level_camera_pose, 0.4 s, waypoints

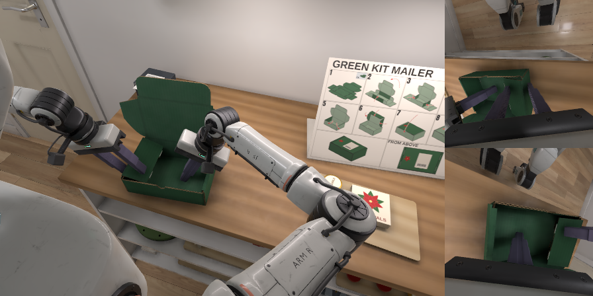R -110 630 453, -42 90 9, -89 -43 17, 0. L -247 580 442, 36 93 10, -92 34 20, 48. Base. Camera 647, 0 75 67, 100 0 0
R472658363458590509411457517000 L438645360536593510408534520048 B500500500

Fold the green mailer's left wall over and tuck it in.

R472660363458591508411458517000 L439650360512596524402507521048
